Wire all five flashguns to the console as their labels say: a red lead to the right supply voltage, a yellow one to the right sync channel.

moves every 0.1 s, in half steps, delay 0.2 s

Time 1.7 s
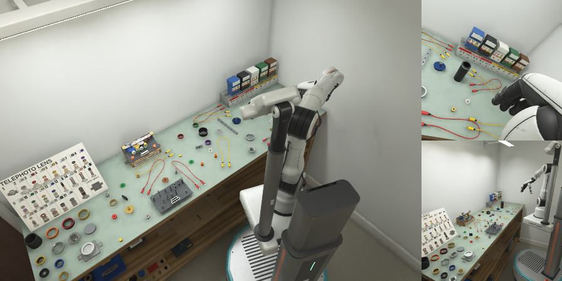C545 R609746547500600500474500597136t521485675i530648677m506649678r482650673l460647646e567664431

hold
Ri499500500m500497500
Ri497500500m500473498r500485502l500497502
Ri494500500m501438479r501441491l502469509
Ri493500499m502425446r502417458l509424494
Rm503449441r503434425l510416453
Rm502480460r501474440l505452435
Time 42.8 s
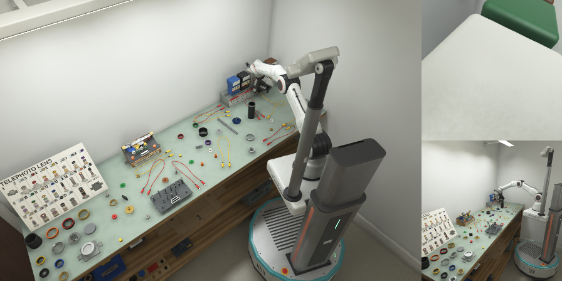C545 R573815680471596504583523551000t523551655i526581658m509564589r486561579l469559572e591715561

R528452451497492492500t500499500i499503499m500498507r500499502l500499502
R518464426494484487500t501497500i499505500m500499508r500497509l501497508
R510482402492476484500i499503500m500501510r500498506l501498505
R502496391491472482500m500500509r500499503l501498508
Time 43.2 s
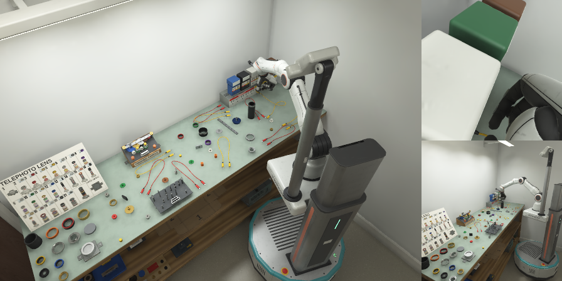C545 R577807666478597500579518558004t524548655i525586657m509563596r486558585l469557577e593700553

R501504389490468481500m500500503r500498505l501499506
R499508388488466482500m499500503r500497505
R499510388489466483500m499500503r500499504
R497510394490468485500m500500503r500500503
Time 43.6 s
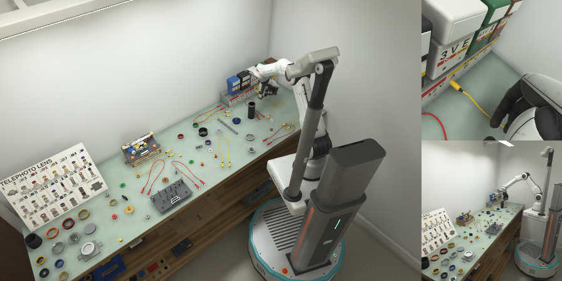C545 R578808645491599491567513573006t524547655i525587657m509563602r486556590l470556584e594686539

R499514396488470486500i500500499m500499502r500501502
R499516412489476490500r500501502
R501520432491482494500m500500501
R501526458
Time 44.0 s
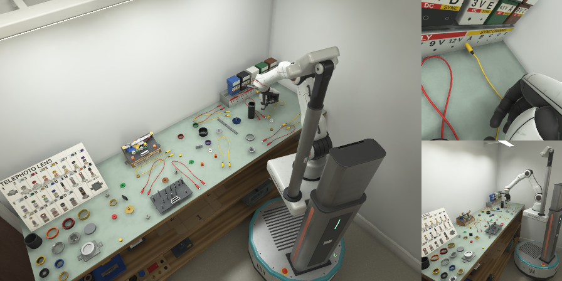C545 R578811623503599484550512585006t524547655i525587656m509562605r486557593l470556584e594678528

R500530478
R500520493497500499500
hold
hold
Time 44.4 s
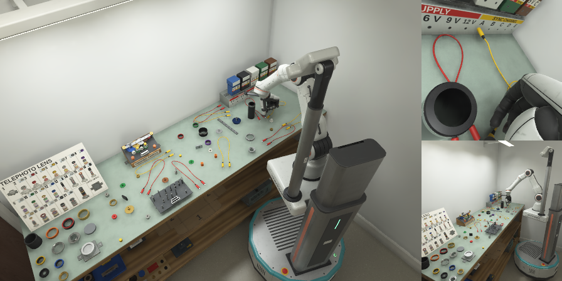C545 R578816617506598481547514587006t524547655i525587656m509562605r486557594l470556584e593678528

hold
R489512505
R476524511500502500500
R478526510
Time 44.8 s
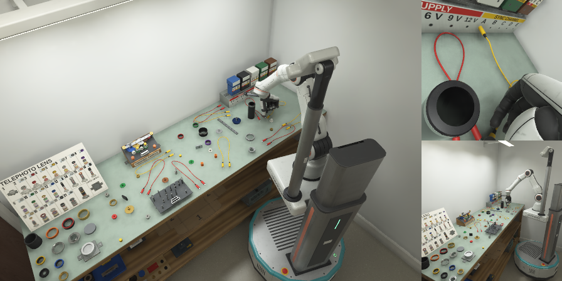C545 R577817617506598481547514587006t524547655i525587656m509562605r486557594l470556584e592679529

R489520505
R497514502501500502500
R500508500
hold
